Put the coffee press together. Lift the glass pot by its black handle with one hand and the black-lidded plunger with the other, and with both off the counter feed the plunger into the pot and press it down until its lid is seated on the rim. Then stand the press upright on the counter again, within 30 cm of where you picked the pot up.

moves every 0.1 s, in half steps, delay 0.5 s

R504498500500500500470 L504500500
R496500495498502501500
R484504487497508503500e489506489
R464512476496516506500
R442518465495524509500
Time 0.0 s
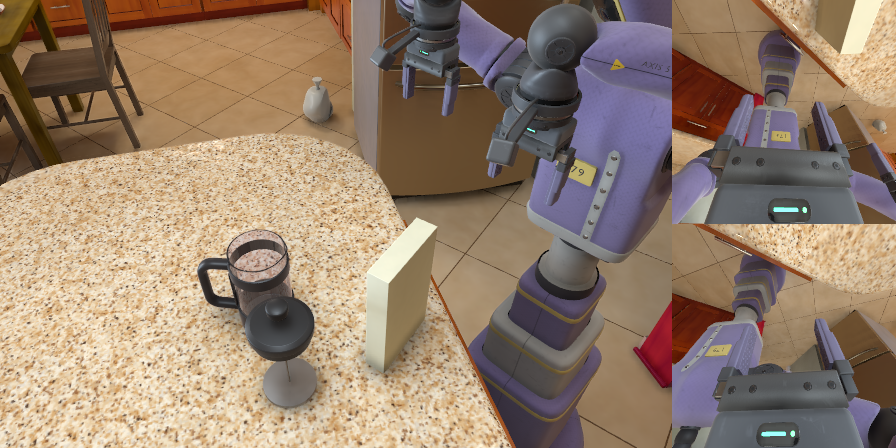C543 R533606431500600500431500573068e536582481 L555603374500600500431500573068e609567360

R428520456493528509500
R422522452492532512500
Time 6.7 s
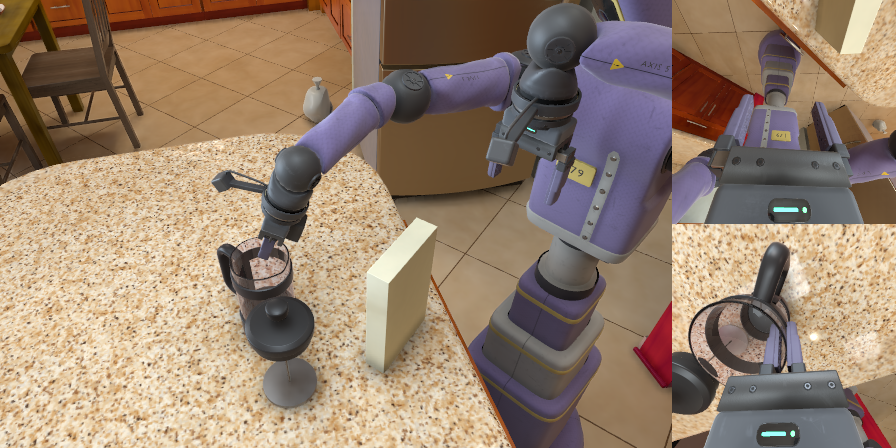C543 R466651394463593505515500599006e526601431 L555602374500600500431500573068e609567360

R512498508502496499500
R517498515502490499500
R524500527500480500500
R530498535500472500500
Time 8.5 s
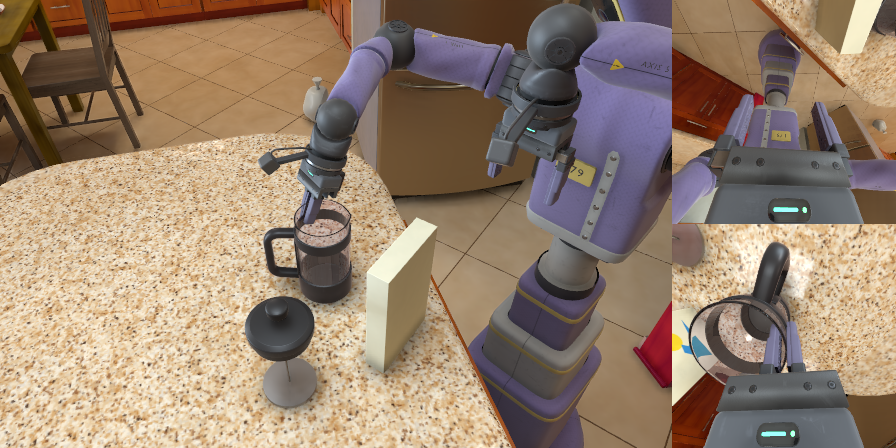C543 R483651414470593478443500582006e525599472 L555603374500600500431500573068e609567360

R522498511500462500500
R521498509500464500500
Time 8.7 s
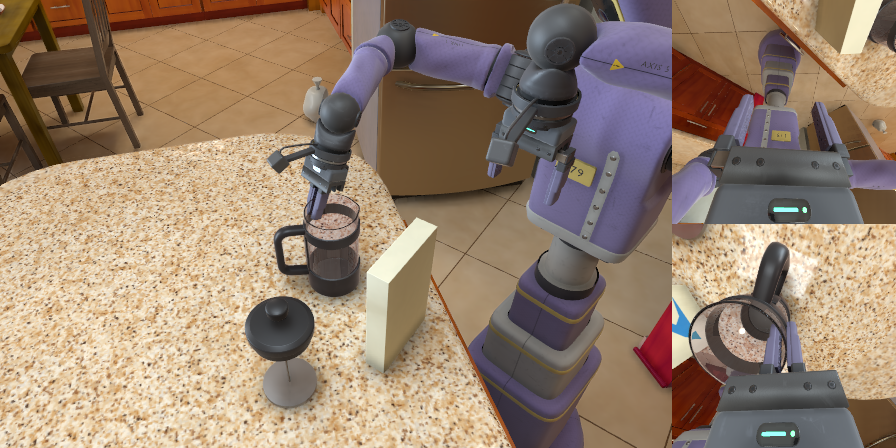C543 R486651417473593474432500573006e527601477 L555603374500600500431500573068e609567360

R519498505500464500500
R519498503500464500500
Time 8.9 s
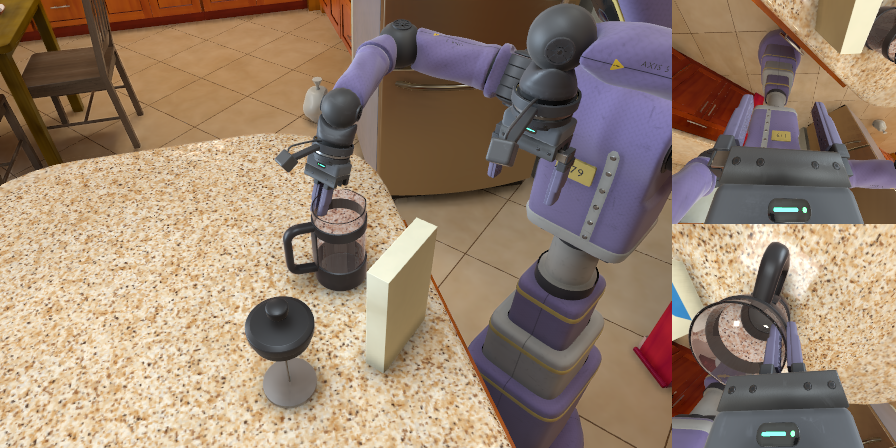C543 R489651419477593471422500563006e528602480 L555603374500600500431500573068e609567360

R517498499500464500500
R516498498500462500500
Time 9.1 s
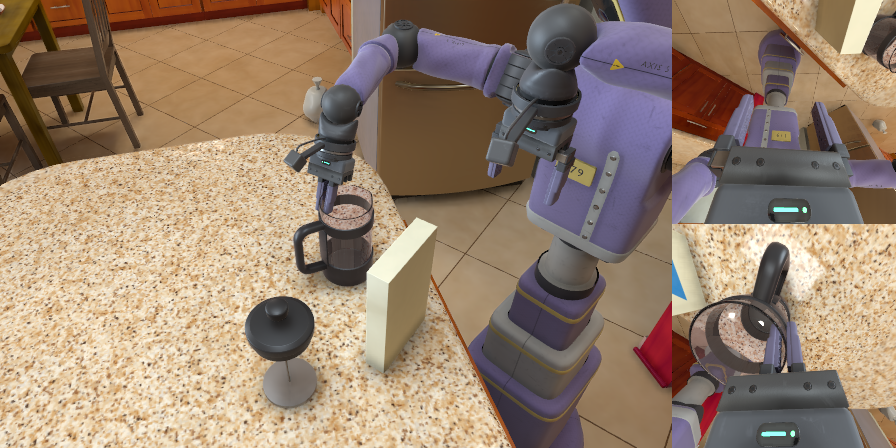C543 R491651420482593468414500550006e530603482 L555603374500600500431500573068e609567360

R515498494500462500500
R512498493500464500500
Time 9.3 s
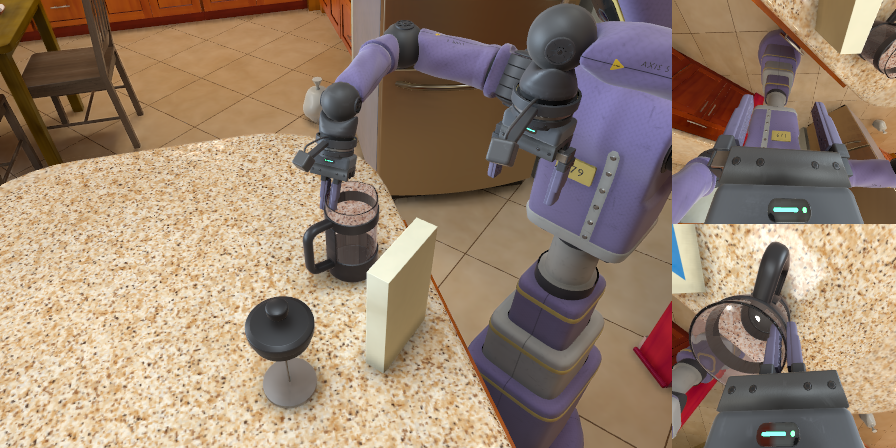C543 R493651421486593466407500538006e530604484 L555603374500600500431500573068e609567360

R511498491500464500500e488490477
R511498489500462500500e487488475
